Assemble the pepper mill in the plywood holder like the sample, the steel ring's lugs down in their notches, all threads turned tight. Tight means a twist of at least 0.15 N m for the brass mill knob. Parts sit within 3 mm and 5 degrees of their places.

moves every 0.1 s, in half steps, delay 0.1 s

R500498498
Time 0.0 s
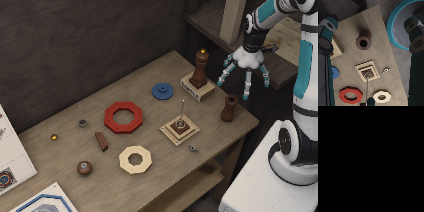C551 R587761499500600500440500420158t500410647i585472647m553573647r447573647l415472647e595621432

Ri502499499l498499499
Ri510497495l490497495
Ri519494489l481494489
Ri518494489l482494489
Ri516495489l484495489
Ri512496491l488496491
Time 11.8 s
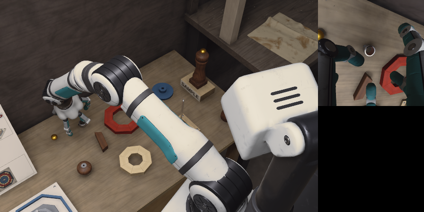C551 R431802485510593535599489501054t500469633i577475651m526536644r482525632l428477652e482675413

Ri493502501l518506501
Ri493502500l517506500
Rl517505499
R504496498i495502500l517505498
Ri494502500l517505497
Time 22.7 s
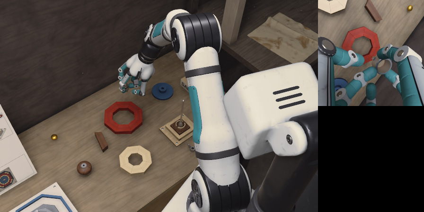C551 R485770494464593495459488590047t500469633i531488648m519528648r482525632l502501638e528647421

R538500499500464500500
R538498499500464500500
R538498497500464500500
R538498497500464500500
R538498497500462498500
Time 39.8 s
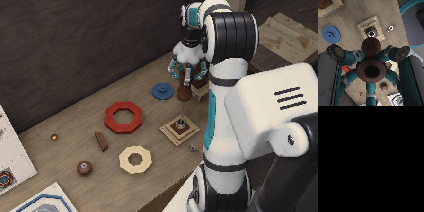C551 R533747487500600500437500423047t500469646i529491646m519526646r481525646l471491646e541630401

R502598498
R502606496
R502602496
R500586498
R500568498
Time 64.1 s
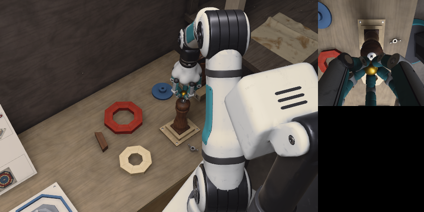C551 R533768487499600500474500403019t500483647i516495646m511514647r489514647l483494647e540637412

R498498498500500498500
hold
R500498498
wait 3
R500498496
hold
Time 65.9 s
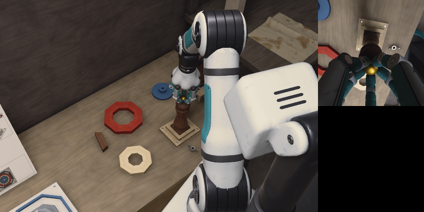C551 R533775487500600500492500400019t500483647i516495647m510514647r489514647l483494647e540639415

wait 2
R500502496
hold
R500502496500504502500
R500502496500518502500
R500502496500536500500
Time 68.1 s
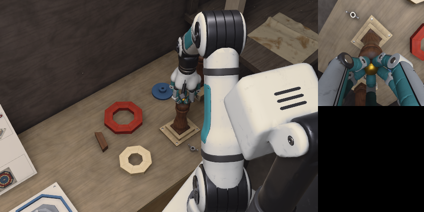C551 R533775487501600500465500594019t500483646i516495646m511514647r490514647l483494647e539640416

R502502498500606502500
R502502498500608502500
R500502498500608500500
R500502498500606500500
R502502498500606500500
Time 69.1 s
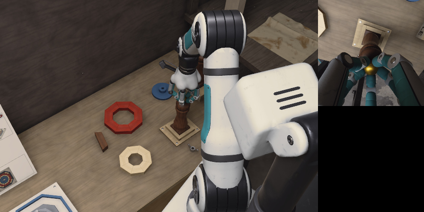C551 R533775487500600500600500496019t500483646i516495646m511514647r490514647l483494647e540640416

R500502496500606500500
R502502496500606500500
R502504496500606500500
R502504496500606502500
R502504496500580502500
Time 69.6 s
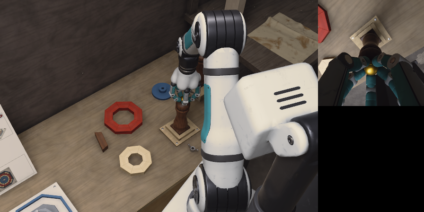C551 R533776487500600500553500415019t500483647i516495647m511514647r490514647l483495647e540640416

R500502496500538500500
hold
hold
Rt499512494i487505493m489488492r510487492l517504491
R500502496498504500500t500506497i494502497m494494496r505494496l508502496
Rt500499500i499500500m500499500r500499500l501500500
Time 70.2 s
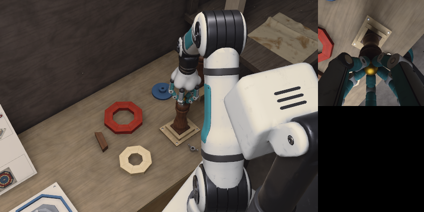C551 R533775487500600501529501404019t500483647i516495647m511514647r489514647l483495647e540640416

R500502496500488500500i501500500m500501500r499500500l499500500
R500502496500466500500m500501500r499500500
R500502496500434500500t500500499i501500499r500501499l499500499
R500500498500408500500t500499499i501499499m501501499r500502499l499500499
R500498498500398500500t500495499i505498499m504504499r498505499l495499499
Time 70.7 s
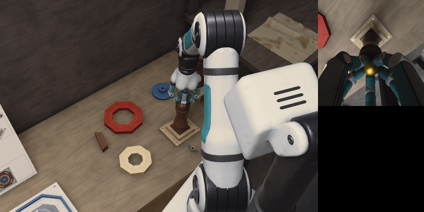C551 R533776487500600500559500419023t500481647i519494647m512516648r488516647l481494647e539640416

R502498498500396500500t500492500i507497499m505506499r496506500l493498500
R502498498500396502500t500494500i506498500r497504500l495498500
R502498498500396502500t500498500i503499500m501503500
R500496498500394500500
R500498498500394500500
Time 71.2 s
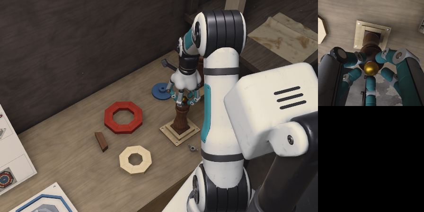C551 R533776487500600500600500504036t500474646i525492646m516521647r485521646l476492646e540640416

R500498498500396500500
R502498498500396500500
R502498498500396500500
R500498498500396500500
R500498498500396500500m500499500
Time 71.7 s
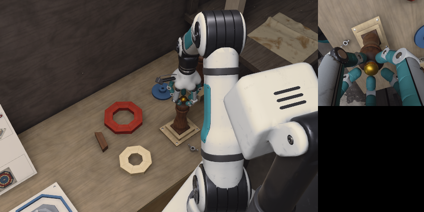C551 R533776487500600500553500585036t500474646i525492646m515522647r485521646l475492646e539640416

R500498498500396500500
R502498498500394500500
R502498498500394500500
R502498498500396500500
R500498498500396500500
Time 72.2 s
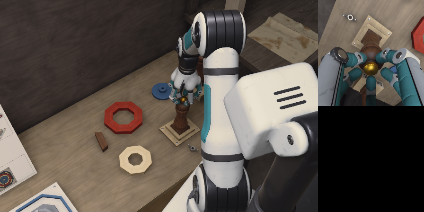C551 R533776487500600500467500595036t500474646i525492646m515521647r485521646l475492646e539640416

R500498498500396500500
R500498498500396500500
R500498498500396500500
R502498496500396500500
R502498496500394500500
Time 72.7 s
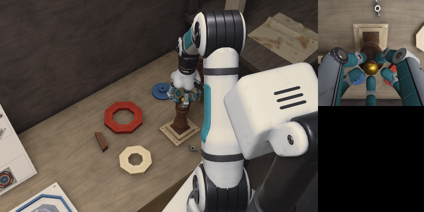C551 R533776487500600500401500517036t500474646i525492646m515521647r485521646l475492646e539640416

R500498498500394500500
R500498498500396500500
R500498498500396500500
R502498498500396500500
R502498498500396500500
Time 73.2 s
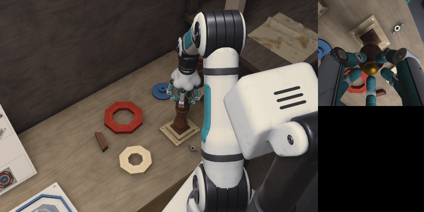C551 R533776487500600500431500427036t500474646i525492646m515521647r485521646l475492646e539640416

R500498498500396502500
R500498498500422502500
R502498498500464500500
hold
hold
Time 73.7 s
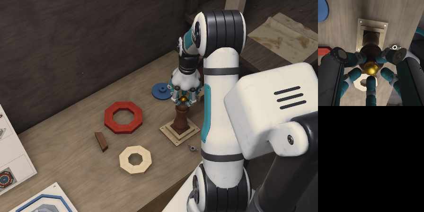C551 R533776487500600500489500401036t500474646i525492646m515521647r485521646l475492646e540640416

hold
R500498496502498500500t500503500i497501500m497497500r502498500l503501500
R500498496502496500500t500507500i494502500m495494500r504495500l507502500
R500498498500498500500t500510500i491503500m494492500r506492500l510503500
R500498500500504500500t500511500i489503500m494491500r507491500l511504500
R502500498500510500500t500499500i495501500m497495500r503496500l505502500
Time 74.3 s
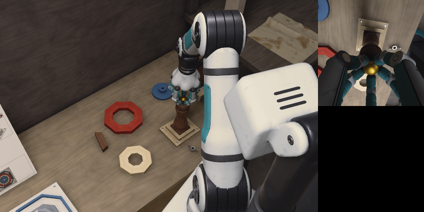C551 R533776487500600500491500400025t500480647i520493646m512516647r488517647l481494647e540640416

R502500498500514500500t500502498i497501498m497496497r502497498l503501498
R500502498500524500500t500507495i492503494m493491493r505492494l509502494
R500500498500540500500t500512494i487505491m490488490r508488491l515504490
R502498498500566500500t500512494i486506491m489487490r508487491l516504490
R502498498500590500500i486506492r508488492l515504491
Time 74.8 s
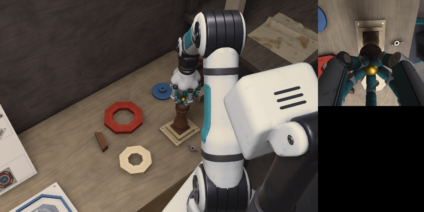C551 R533776487500600500465500406019t500482646i517494646m511514647r490514646l484495646e539640416

R500498498500602500500
R500498498500604500500
R500498498500602500500
R502498498500602500500
R502498496500604500500
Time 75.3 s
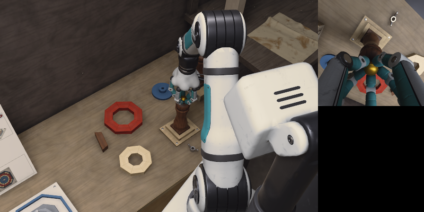C551 R533776487500600500404500473019t500482646i517494646m511514647r490514646l484495646e540640416

R500498496500604500500
R500498498500604500500
R500498498500604500500
R500498498500604500500
R500498498500604500500i487505493m489488491r509489492l515503492
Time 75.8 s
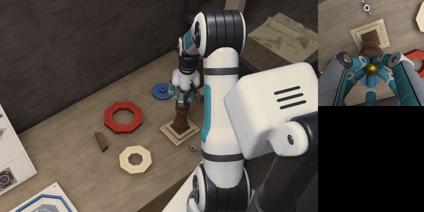C551 R533776487500600500417500556019t500482646i517494646m511514647r490514646l484495646e540640416

R502498498500604500500
R502498498500604500500
R500498498500602500500
R500498496500602500500
R500498496500604500500
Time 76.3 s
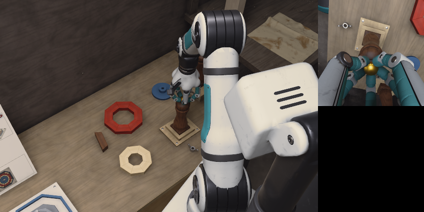C551 R533776487500600500509500600019t500482646i517494646m511514647r490514646l484494646e540640416

R500498498500604500500
R500498498500604500500
R502498498500604500500
R502498498500604500500
R500498498500604500500
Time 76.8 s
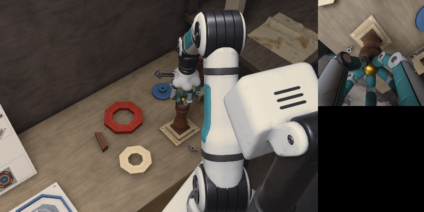C551 R533776487500600499587500549019t500482646i517494646m511514647r490514646l484494646e540640416

R500498498500604500500
R500498496500602500500
R500498496500602498500
R500498498500604498500
R500500498502604500500
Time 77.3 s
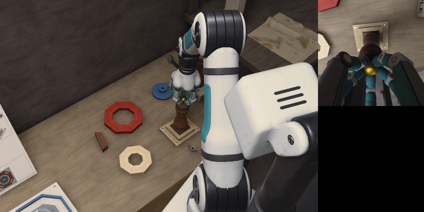C551 R533776487500600499590500456019t500482646i517494646m511514647r490514646l484494646e540640416

R502500498502604500500
R502498498500604500500i486504493
R500498498500576500500
R500498498500534500500
R500498498500508500500
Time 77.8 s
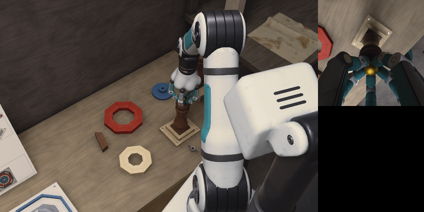C551 R533776487500600500529500404019t500482646i517494646m511514647r490514646l484494646e540640416

hold
Ri487504493r509490493l515503492
R500498498500502500500t500505498i494502497m495494497r505495497l507501497
R502498498500504500500t500499500i499500500m500499500r500499500l500500501
R502498498500494500500i501500500m500501500r499500500l499500500
R500498498500476500500r499500500
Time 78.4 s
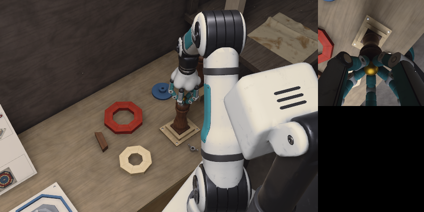C551 R533776487500600500526500404021t500481647i518494647m511515647r490515647l483494647e540640416

R500500498500446500500t500500499i501500499m500501499r500501499l500500499
R502500498500416500500t500499499i501499499m501501499r500501499l499500499
R502498498500400500500t500498499i501499499m502501499r500502499l498499499
R500498498500396502500t500498500i501499500
R500498498500396502500
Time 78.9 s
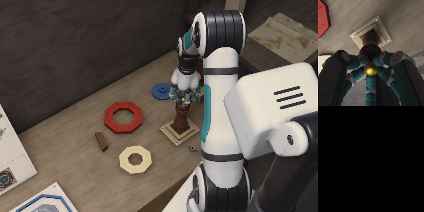C551 R533776487500600500575499433025t500479646i520494646m512517647r488516646l481493646e539640416

R502498498500396500500
R502498496502396500500m500501501l499500501
R500498496500396500500r499501501
R500498498500394500500m500501500
R500498500500394500500t500500501
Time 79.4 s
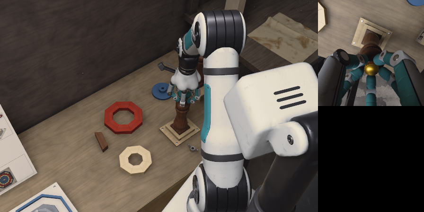C551 R533776487500600500597500524027t500478646i520493646m513518647r488517646l479493647e539640416

R502498498500396500500
R502498498500396500500
R502498498500396502500
R500498498500394500500
R500498498500394500500
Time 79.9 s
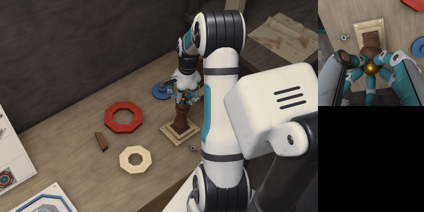C551 R533776487500600500534500594028t500478647i520493646m513518647r487518647l479493647e540640416

R500498498500396500500
R502498498500396500500
R502498498500396500500
R500498498500396500500
R500498498500394500500
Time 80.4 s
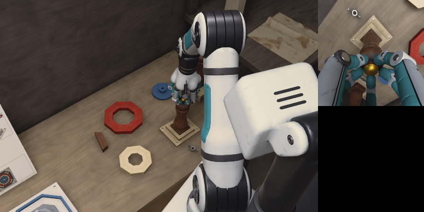C551 R533776487500600500441500580028t500478647i520493646m513518647r487518647l479493647e540640416

R500498496500394500500
R502498496500396500500
R502498498500396500500
R500498498500394500500
R500498498500394500500
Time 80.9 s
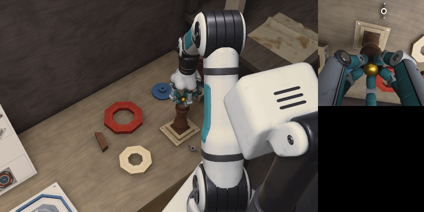C551 R533776487500600500400500495028t500478647i520493646m513518647r487518647l479493647e540640416

R500498498500396500500
R502498498500396500500
R502498498500396502500
R500498498500396502500
R500498498502408500500
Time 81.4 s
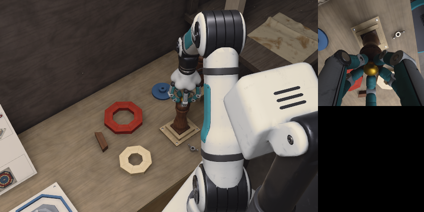C551 R533776487500600500440500420028t500478647i520493646m513518647r487518647l479493647e540640416

R500498496502446500500
hold
R502498498500498500500
hold
Rt500503500i499501501m499498500r501498500l503501500
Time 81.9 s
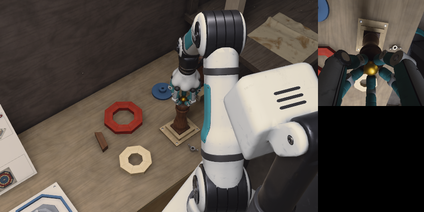C551 R533776487500600500490500401028t500478647i520493646m513518647r487518647l479493647e540640416

R500498498500498500500t500506500i496502501m497495500r503496500l505502500
R500496498500496500500i495502500m495493500r503496500l505502500
R502496498500500500500t500501500i494502500m497496500r503495500l506502500
R502498498500510500500t500504498i495501498m498497498r503496498l505502498
R502498498500524500500t500509495i490503494m495493494r506492494l511504493
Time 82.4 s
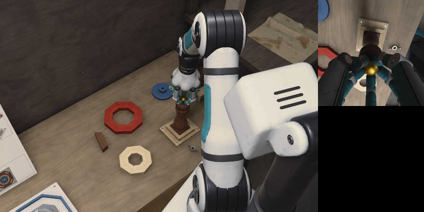C551 R533776487500600500490500401022t500481648i518494648m511515648r489515648l482494648e540640416

R500498498500542500500t500513493i485505490m491488491r509487490l516505489
R502498498500570500500i484505490m490488491r509486490
R502496498500594500500i485505491l515504491
R500496498500604500500
R500496498502604500500r508487492
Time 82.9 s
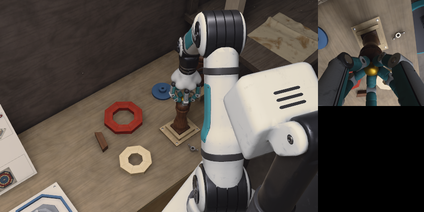C551 R533776487500600500435500424019t500483647i517495647m511514646r490515646l484495646e540640416

R500496498502604500500
R500496498500604500500
R500496498500604500500
R502496498500604500500
R502496498500606500500
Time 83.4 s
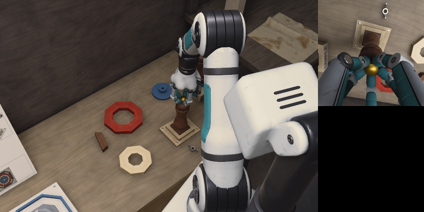C551 R533776487500600500400500501019t500483647i517495647m511514646r490515646l484495646e540640416

R502496498500606500500
R500496498500604500500
R500496496500604500500
R500496496500604500500
R502496498500604500500
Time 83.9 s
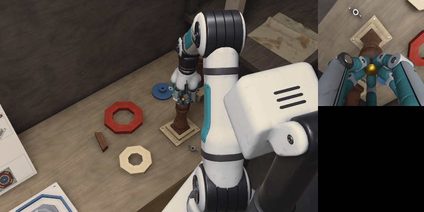C551 R533776487500600500454500589019t500483647i517495647m511514646r490515646l484495646e540640416

R502496498500604500500
R502496498500606500500
R500496496500606500500m490489492l515503492
R500498496502604500500
R500498496502604500500
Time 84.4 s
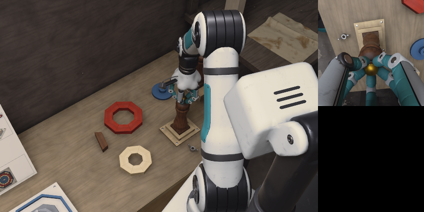C551 R533776487500600500548500588019t500483647i517495647m511514646r490515646l484494647e540640416

R502496498500604500500
R502496498500604500500
R502496498500604500500
R500496498500604500500i485503491r508486491
R500498498500606500500
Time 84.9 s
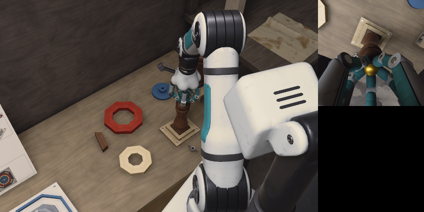C551 R533776487500600500599500510019t500483647i517495646m510514646r490515646l484494647e540640416

R500498498500606500500
R502496498500604500500
R502496498500604500500
R500498496500604500500
R500498496500602498500
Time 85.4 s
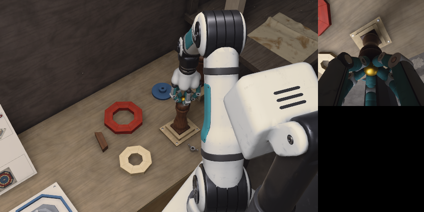C551 R533776487499600500564500423019t500483647i517495646m510514646r489514646l484494647e540641417

R500496498500570498500
R502496498500528500500
hold
hold
Ri485503492m491488492l515505491
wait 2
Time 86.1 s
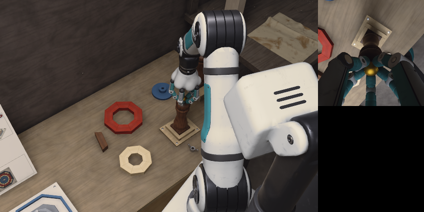C551 R533776487500600499528500404019t500483647i517495646m510514646r489514646l484494647e540641417

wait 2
R500494496502504500500t500507496i491502495m494493495r505492495l509503495
Rt500501499i498500499m499499499r501499499l502501499
R500494498500486500500t500499500i501500500m500501500r500501500l499500500
R500494498500464500500
R500496498500434500500t500499500m500500499r499500500
R502498498500410500500i501499500m501500500l500500499
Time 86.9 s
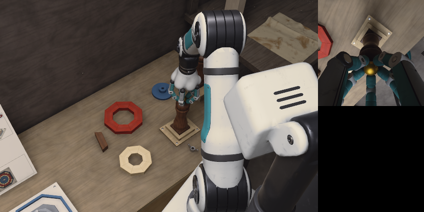C551 R533776487500600500538500408023t500481647i519494647m511516647r488516647l482494647e540640416

R502498498500398500500t500497499i502499499m502502499r498502499l498499499
R502498496500396500500i502499500m502502500
R500498496500396500500t500499500m501501500l498499500
R500498498500396500500r500501500
R500498498500394500500l499500500
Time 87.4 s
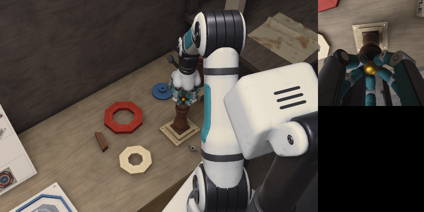C551 R533776487500600500597500474028t500478646i520493646m513518646r487517646l480493646e540640416

R502498498500394502500
R502498498500396502500l500501500
R502498498500396500500t500499500
R500498498500396500500
R500498498500396500500
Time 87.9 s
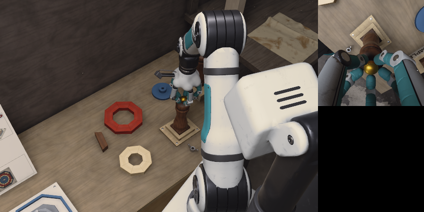C551 R533776487500600500575500566028t500479647i521493647m513518646r487518646l479493646e540640416

R500498498500396500500
R500498498500394500500
R502498498500394500500
R502498498500396500500
R500498496500396500500
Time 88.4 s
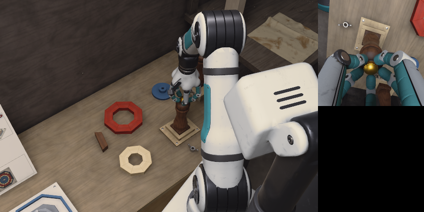C551 R533776487500600500497500600028t500478647i521493647m513518646r487518646l479493646e540640416

R500498496500396500500
R500498498500396500500
R502498498500396500500
R502498498500394500500
R502498498500394500500
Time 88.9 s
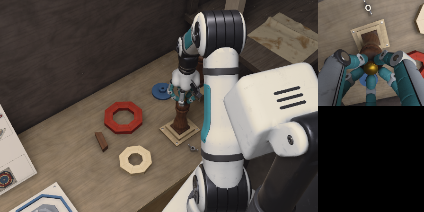C551 R533776487500600500416500554028t500478647i521493647m513518646r487518646l479493646e539640416

R500498498500396500500
R500498498500396500500
R500498498500396502500
R500498498500396502500
R502498498500396500500
